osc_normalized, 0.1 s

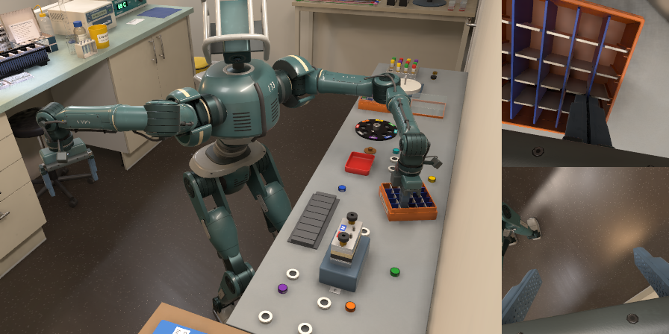R 57 -589 192, 0 0 -100, 0 -100 0, 110. L 569 210 40, -1 -1 -100, 82 -57 0, 1. Base. Camera 1226 -757 915, -70 46 -55, 57 82 -5

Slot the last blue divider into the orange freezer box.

[0.000, 0.000, 0.000, 0.000, 0.000, 0.000, -1.00, 0.000, 0.000, 0.000, 0.000, 0.000, 0.000, 0.75, 0.000, 0.000, 0.000]
